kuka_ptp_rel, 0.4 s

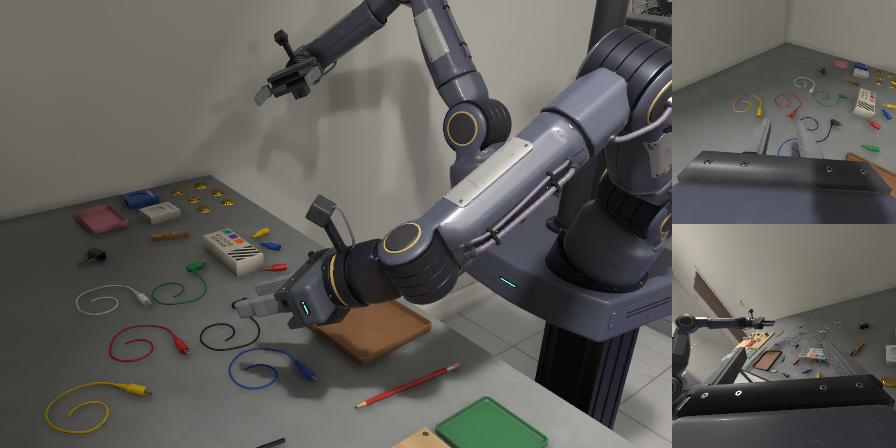R joints 70 19 13 92 62 97 76, 399 -427 259, 62 78 -7, 70 -59 -41, 110. L joints 6 45 -4 76 65 43 69, 686 142 145, 56 -70 -44, -78 -62 1, 36. Torso joints 448. Camera 907 757 553, -43 -80 -42, -88 47 2

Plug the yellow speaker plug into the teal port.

R: PTP_REL {A1 0.03, A2 -0.05, A3 -0.01, A4 0.04, A5 0.01, A6 0.03, A7 -0.02}
L: PTP_REL {A1 -5.61, A2 14.46, A3 -6.09, A4 -20.19, A5 -6.08, A6 -1.36, A7 15.23}
L: GRIP(33.1)
